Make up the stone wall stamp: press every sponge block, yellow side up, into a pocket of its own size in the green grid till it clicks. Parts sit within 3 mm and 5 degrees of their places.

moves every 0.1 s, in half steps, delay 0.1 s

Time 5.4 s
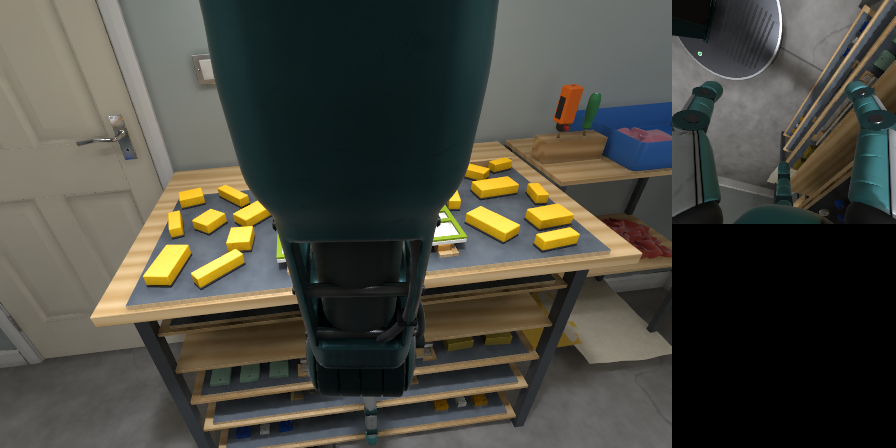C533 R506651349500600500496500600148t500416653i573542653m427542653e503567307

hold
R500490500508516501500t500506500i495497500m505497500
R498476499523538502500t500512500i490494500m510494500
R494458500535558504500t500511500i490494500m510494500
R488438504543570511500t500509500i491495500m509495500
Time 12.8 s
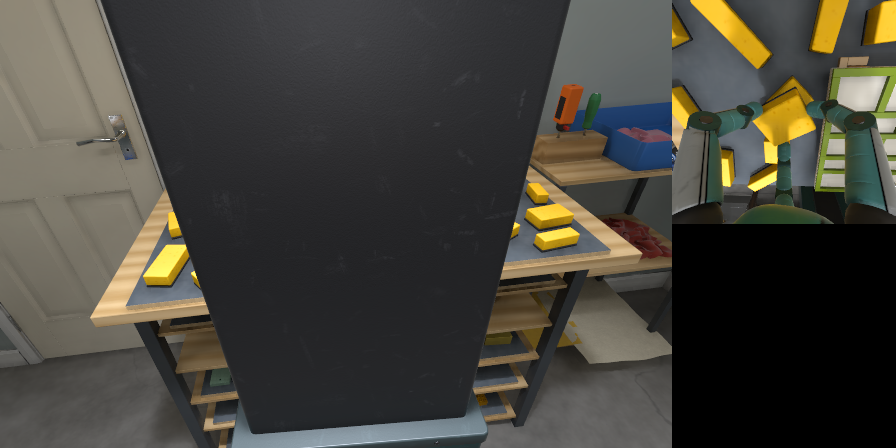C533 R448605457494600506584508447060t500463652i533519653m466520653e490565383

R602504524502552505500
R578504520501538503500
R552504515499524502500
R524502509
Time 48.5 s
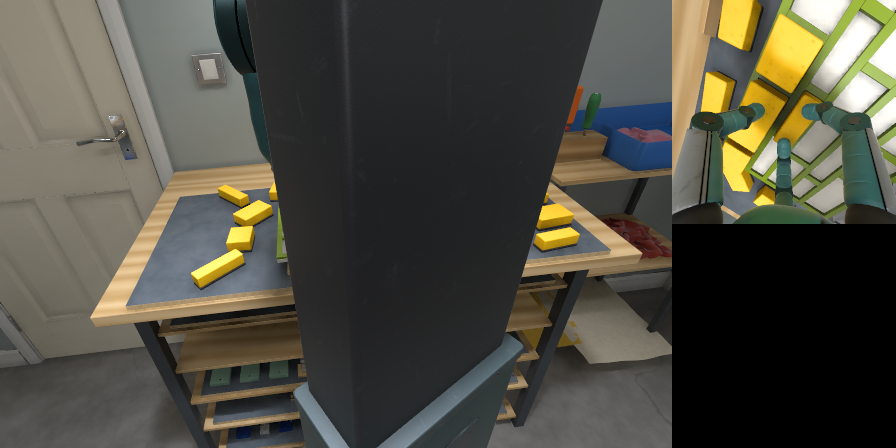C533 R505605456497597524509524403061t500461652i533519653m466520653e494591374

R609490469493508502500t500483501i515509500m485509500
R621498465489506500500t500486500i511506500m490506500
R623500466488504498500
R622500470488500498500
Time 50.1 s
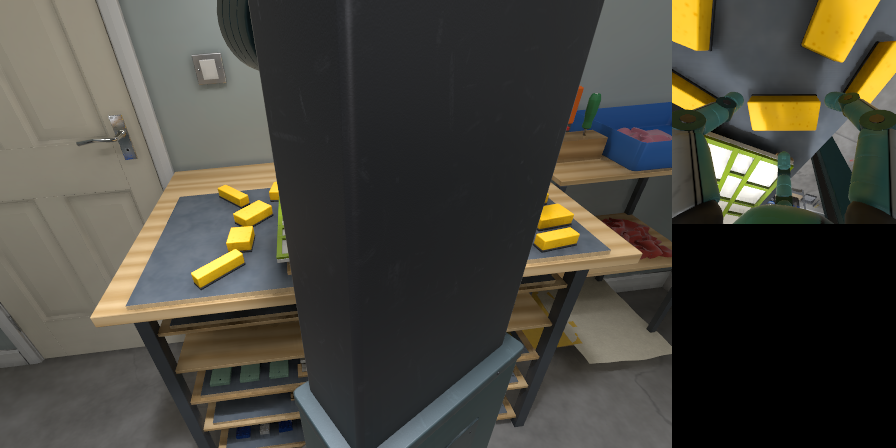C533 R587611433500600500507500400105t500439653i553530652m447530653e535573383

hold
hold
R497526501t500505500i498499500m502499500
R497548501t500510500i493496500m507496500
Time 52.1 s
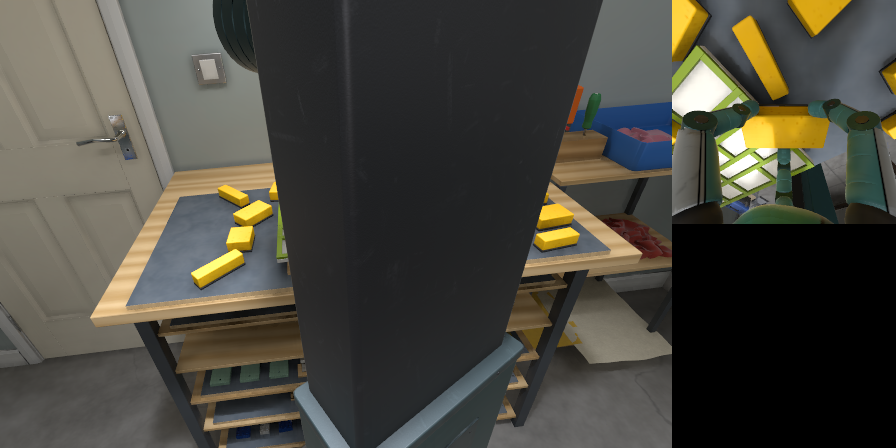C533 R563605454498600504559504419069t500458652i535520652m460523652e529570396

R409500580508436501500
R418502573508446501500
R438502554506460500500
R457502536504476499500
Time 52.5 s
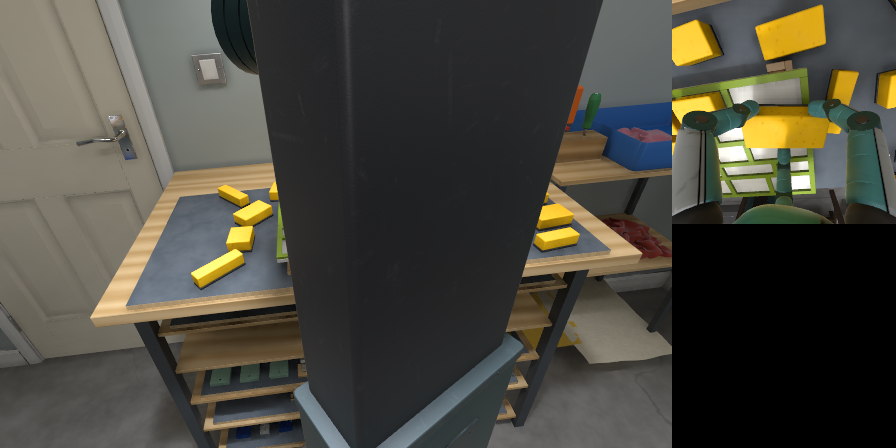C533 R544606471495600508588508453069t500458652i535520652m460523652e525565406

R479502516502488501500
R494500504
hold
hold
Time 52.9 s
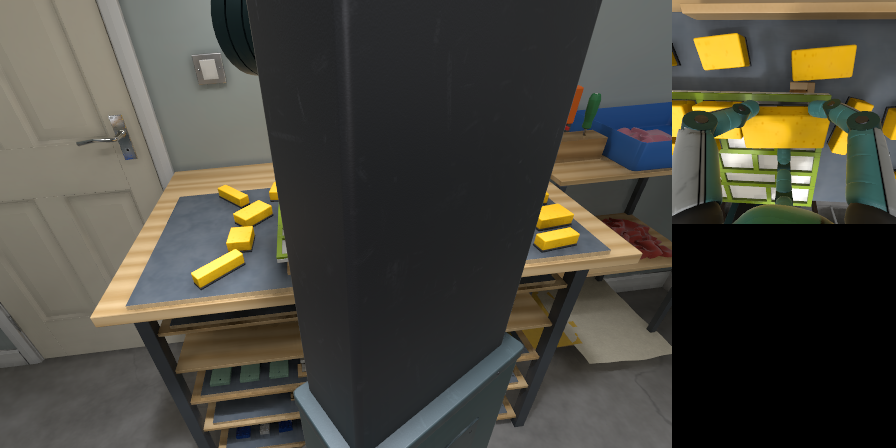C533 R540606474495599509592509461069t500458652i535520652m460523652e524564408

R501508498
R501516496503500499500
R501516496
R501510496
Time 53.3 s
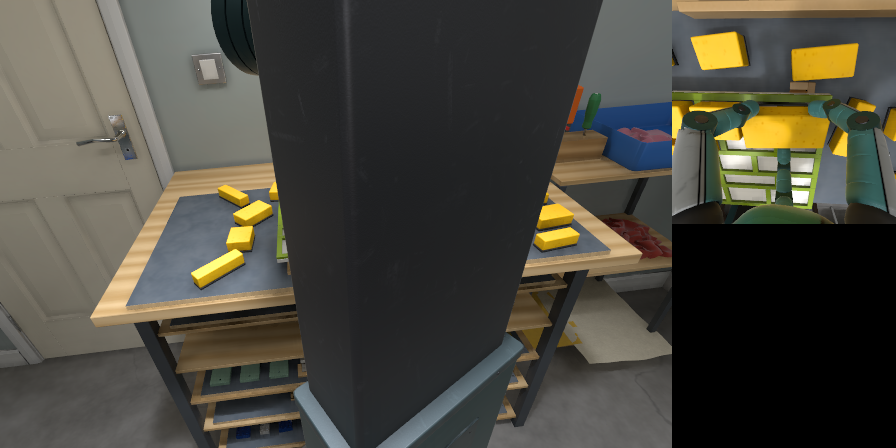C533 R541608473495599510592509461069t500458652i535520652m460523652e524565407

R504506495
R506504494
R501504496499500496500
R498506495499500491500
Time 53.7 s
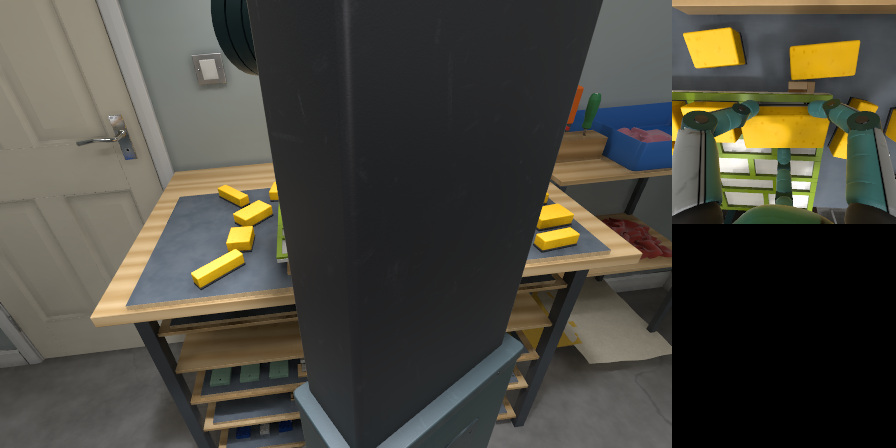C533 R541609473495599511592509461069t500458652i535520652m460523652e523566406

hold
hold
hold
R499504496t500503500i496498500m508495499
R499504496499500497500t500499500i501500500m504498500
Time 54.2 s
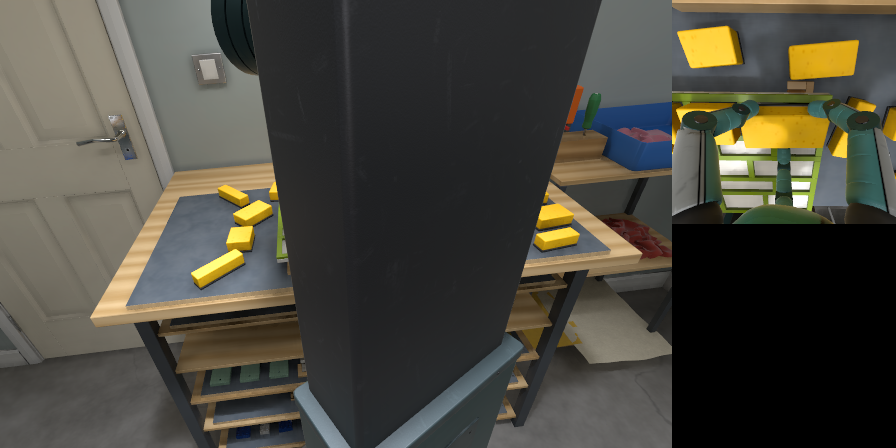C533 R541610473499599511592505461069t500458652i535520652m460523652e522567406

Rt500495500i505503500m499501500
Rt500494500i507504500m497502500
Rt500494501i507504501
R499498497t500495501i505503501
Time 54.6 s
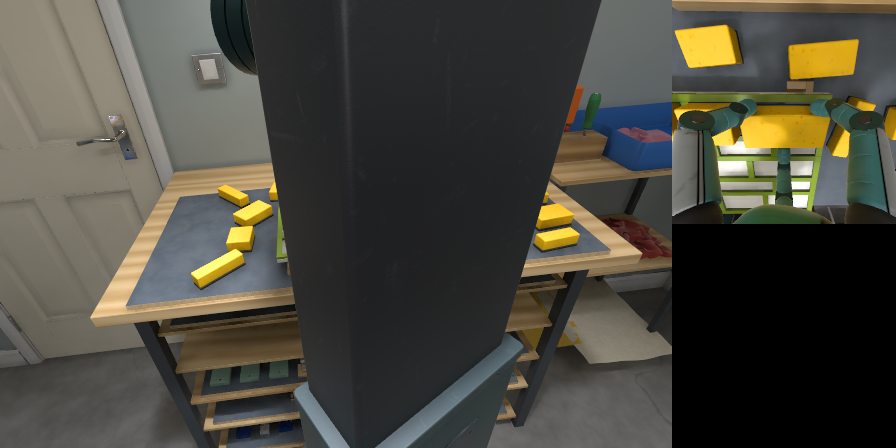C533 R541610473500599510592504461077t500453652i540523652m459524652e522567406

R499482497i503502500
R499466502i501500500
R498470518t500500499i499499500
R496484535499500502500t500503500i496498500m504498500
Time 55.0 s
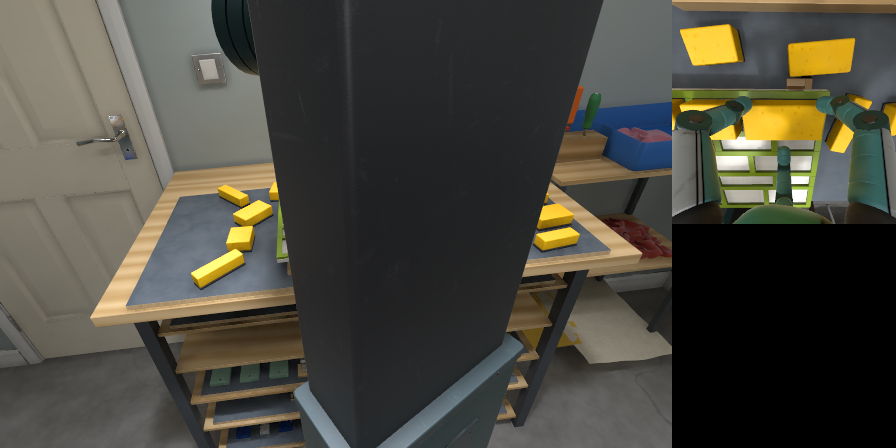C533 R541606473500599510592504461083t500449653i544525653m458524652e523566407

R494498547t500506499i492495499m508495499
R494504551t500501500i500500499m499500500
R494514534i502501500
R498518512
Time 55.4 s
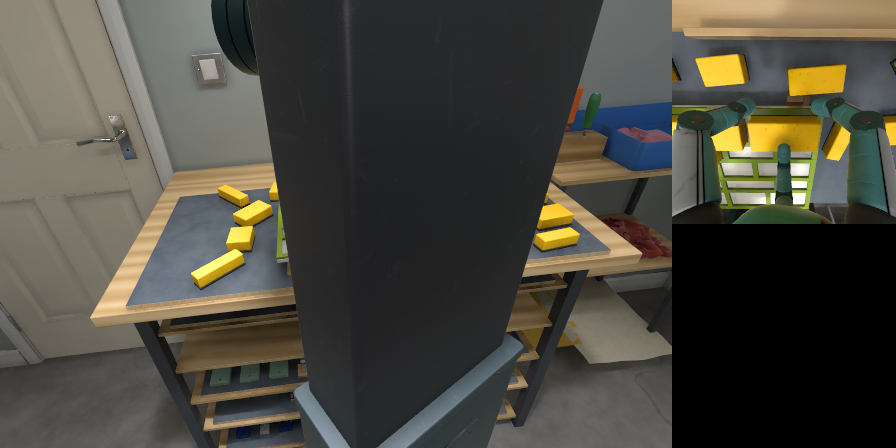C533 R540606482499600509592505461076t500453652i540523652m461523652e523558414

R500512500
hold
Rm498501501
hold
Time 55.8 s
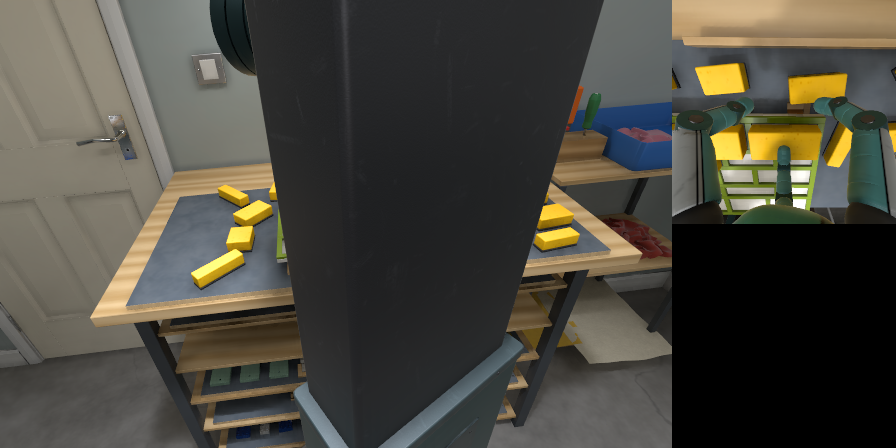C533 R540607483499600510592505461079t500451652i542524652m459523652e523558414

R503506497t500503500i498499500m501499501
R519492482502506501500i496498500m503498501
R539476463502512501500t500506499i492496499m507496500
R564478440499520502500t500506499i492495499m508495499
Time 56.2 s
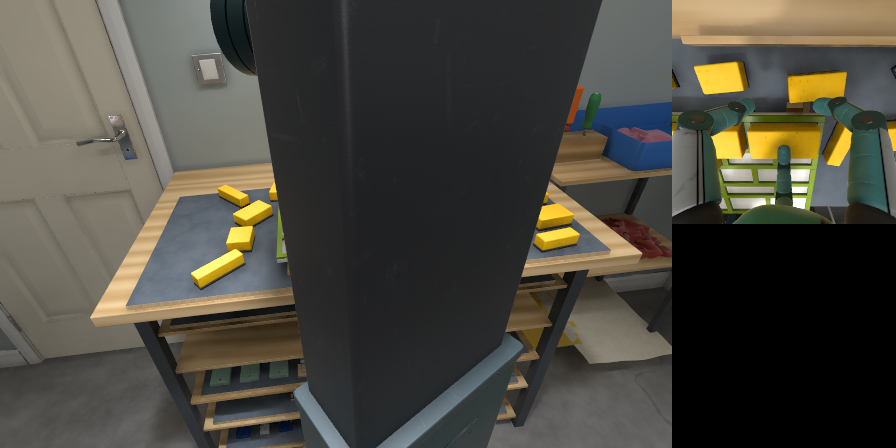C533 R542606481499600510591505458074t500454652i539523652m461522652e525560411

R582490419497528503500t500500501i501501500m499501500
R590498411497532503500t500498501
R590500411497532503500
R587502412495534502500
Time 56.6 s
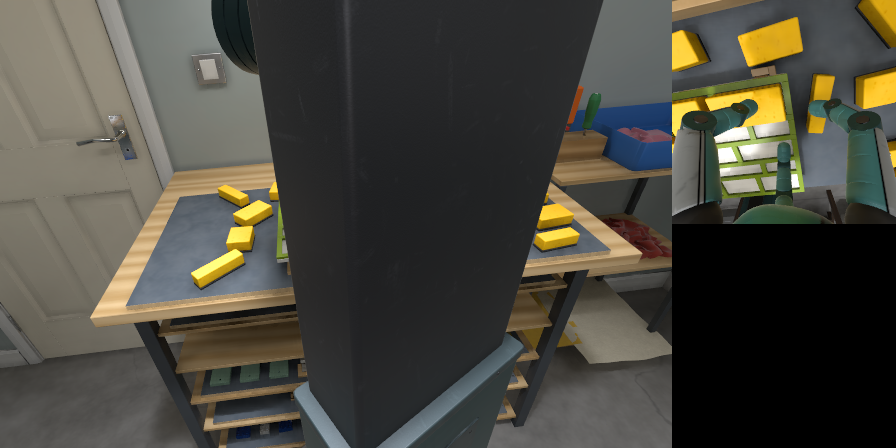C533 R560603464499600508580506440071t500456653i538522652m462522652e532565400

R588500415494534500500
R589500413494534500500
R589500413496534501500
R589500413496536501500
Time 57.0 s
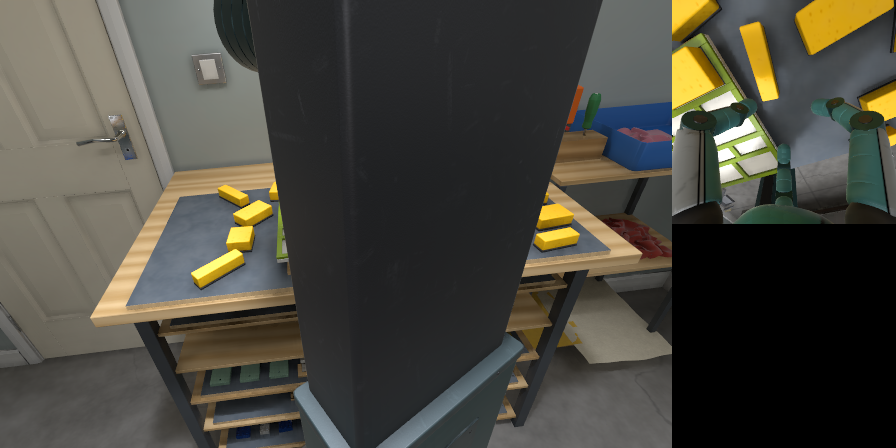C533 R579603445499600505562504422073t500455653i539522652m461522652e540566390

R589502413496536501500
R588506415496534501500
R588510415496532501500
R582516421496528499500
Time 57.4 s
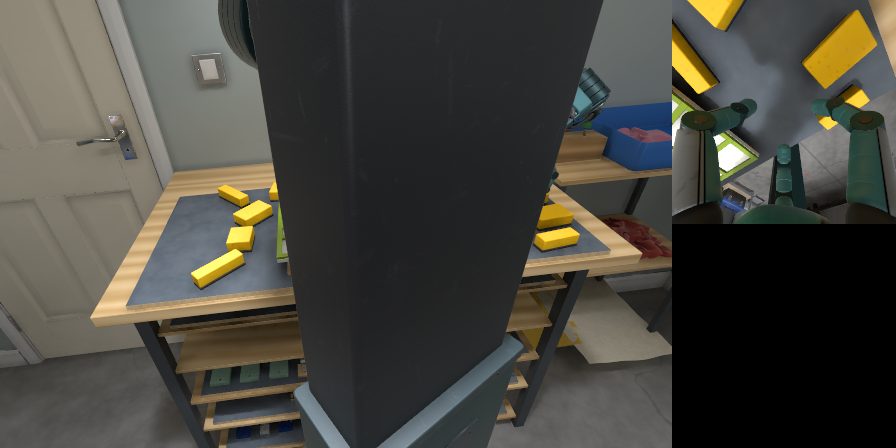C533 R598604426499600502540502408073t500455653i539522652m461522652e549562381

R575522429496524499500
R553526447496518499500
R531524469499512497500
R513514488
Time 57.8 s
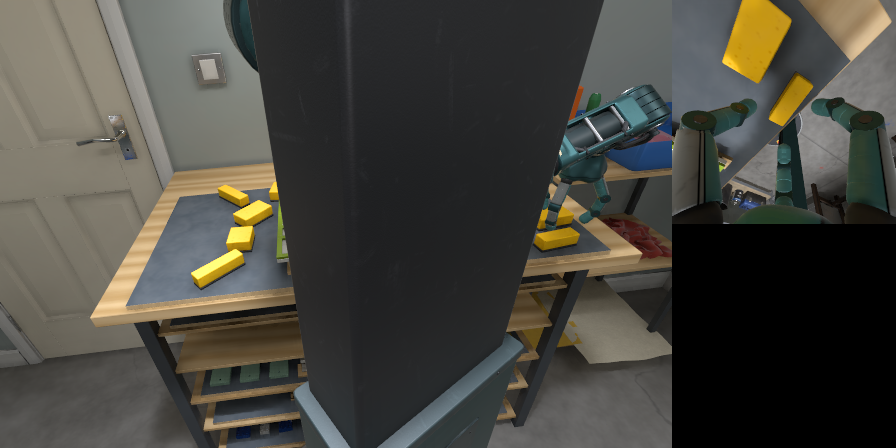C533 R612609413499600500524500403073t500455653i539522652m461522652e554558375

hold
R500500500
hold
hold
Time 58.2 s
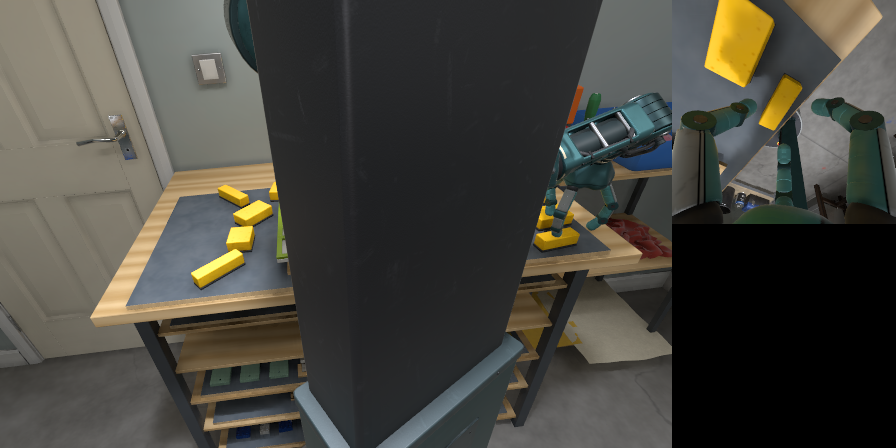C533 R613611412500600500523500403073t500455653i539522652m461522652e555558375

hold
R499526502t500503499i498499500m502499500
R499548502t500509499i493496500m507496500
R500546500t500512500i490494500m510494500
R500528500t500511500i490494500m510494500
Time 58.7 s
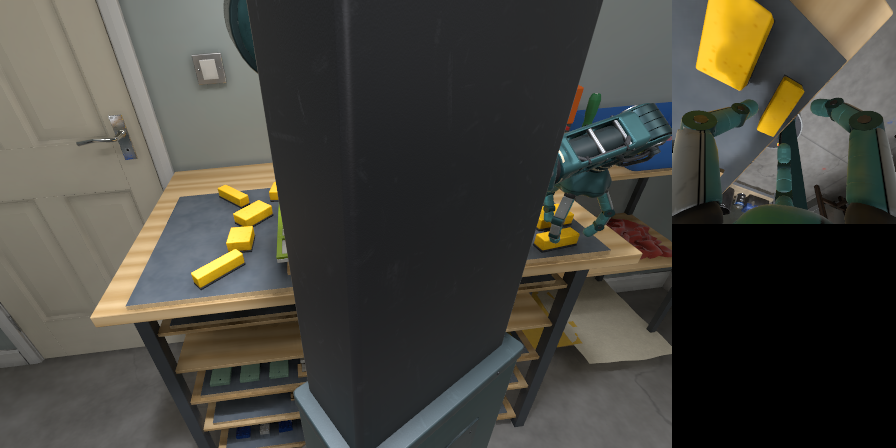C533 R613617412500600500523500403063t500461652i535520652m465520652e555558375

Rt500511500i490494500m510494500
Rt500511500i490494500m510494500
R500500500i490494500m510494500
Rt500498500i489494500m499501500
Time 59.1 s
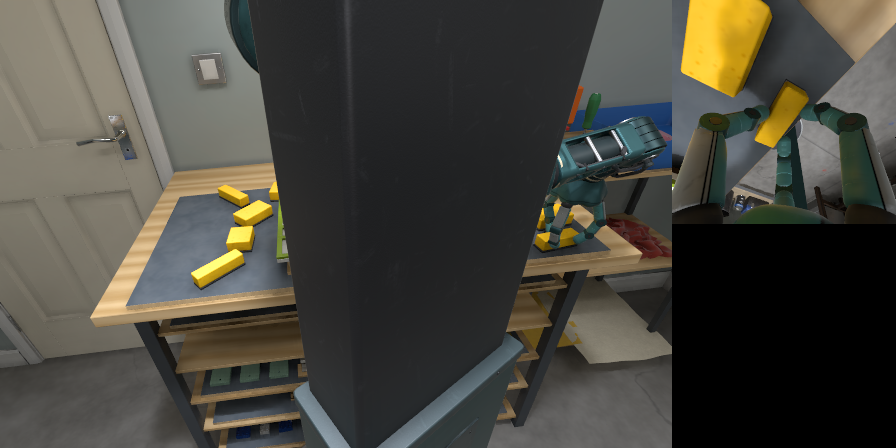C533 R613619412500600500523500403041t500472653i525515653m475515653e554558375

Rt500505498i496497498m505497498
R497498501t500509497i494496496m508495496
R477472511t500511497i497498497m507496497
R451448523502500501500t500509497i496497497
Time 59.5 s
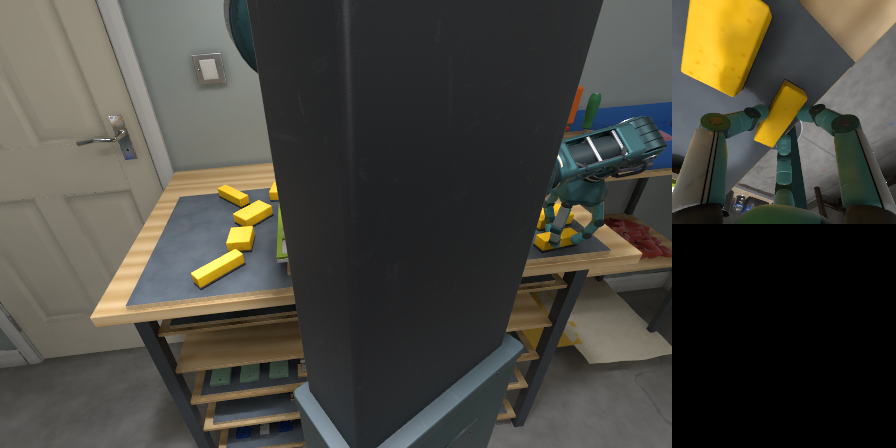C533 R613619412500600500523500403038t500471653i523513653m477513652e553560375

R421444537504504501500i496497498m505497498
R396454547505506504500
R383470553507508505500
R380482556509510505500i496496498m504496498
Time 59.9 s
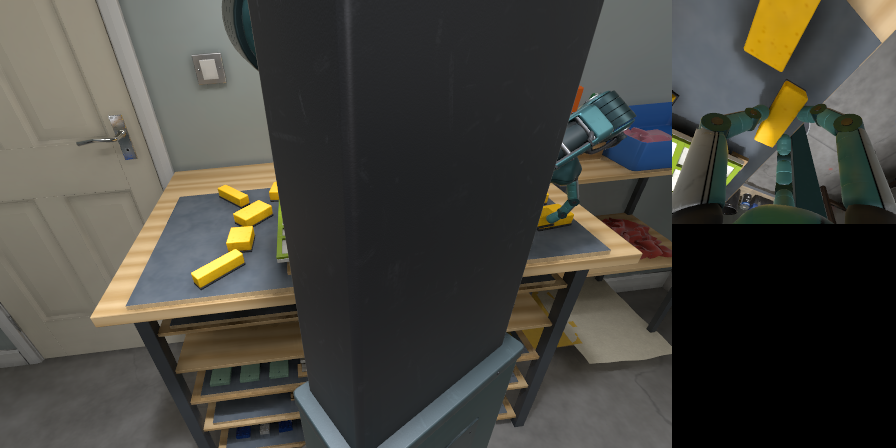C533 R595608421499600503521504402038t500471653i523513652m477513652e539573377

R378490556509512505500i496496498m504496498
R378496556509512505500i496496498m504496498
R378500556511510506500i497496498m504495498
R380500554510508508500i497495498m504495498
